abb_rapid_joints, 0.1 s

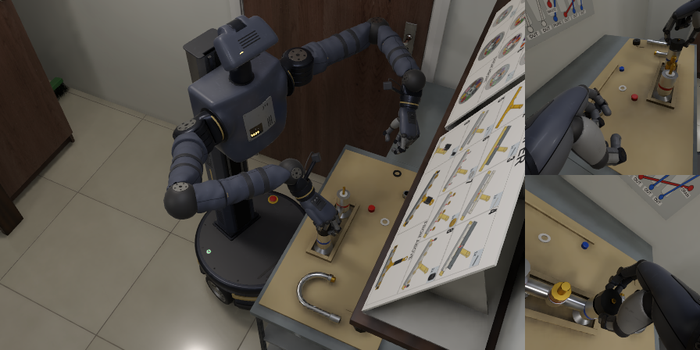R joints 116 42 -109 121 69 -66 75, 506 -111 129, 0 0 -100, 98 18 0, 37, tips 15 20 124, 24 71 126, 6 73 125, -10 43 56, -22 42 51. L joints 87 81 -81 114 117 -55 9, 454 251 139, -23 -45 -86, -89 46 0, 19, tips 17 -23 107, 17 -70 108, 6 -44 74, -10 -40 66, -22 -39 59. Torso joints 620. Base. Camera 1143 -833 1556, -49 40 -77, 69 73 -7
T_ROB_R: MoveAbsJ [116.0,42.1,-109.4,121.1,69.5,-66.1,75.3], vmax, fine, tool0;
T_ROB_R: g_MoveTo 37.0;
T_ROB_R: Set_thumb [14.9,20.0,124.3];
T_ROB_R: Set_index [24.3,71.3,125.5];
T_ROB_R: Set_middle [6.1,72.6,125.0];
T_ROB_R: Set_ring [-9.9,43.0,56.0];
T_ROB_R: Set_little [-22.0,41.6,50.7];
T_ROB_L: MoveAbsJ [87.2,81.0,-81.4,113.6,116.7,-55.3,8.8], vmax, fine, tool0;
T_ROB_L: g_MoveTo 18.9;
T_ROB_L: Set_thumb [17.0,-23.1,106.7];
T_ROB_L: Set_index [16.9,-70.4,107.7];
T_ROB_L: Set_middle [6.1,-43.6,73.9];
T_ROB_L: Set_ring [-9.5,-40.3,66.3];
T_ROB_L: Set_little [-21.7,-39.1,59.1];
Set_torso [619.7];
Set_base [0.0,0.0,0.0];

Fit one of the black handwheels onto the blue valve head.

T_ROB_R: MoveAbsJ [115.6,42.1,-109.5,121.1,68.9,-65.8,75.3], vmax, fine, tool0;
T_ROB_R: g_MoveTo 40.5;
T_ROB_R: Set_thumb [14.9,17.5,124.3];
T_ROB_R: Set_index [24.3,74.3,125.6];
T_ROB_R: Set_middle [6.1,75.1,125.0];
T_ROB_R: Set_ring [-9.9,41.7,56.0];
T_ROB_R: Set_little [-21.7,41.6,50.6];
T_ROB_L: Set_thumb [17.5,-23.4,107.2];
T_ROB_L: Set_index [17.0,-70.0,107.6];
T_ROB_L: Set_middle [6.1,-43.7,73.9];
T_ROB_L: Set_ring [-9.5,-40.6,65.8];
T_ROB_L: Set_little [-20.8,-38.6,59.3];
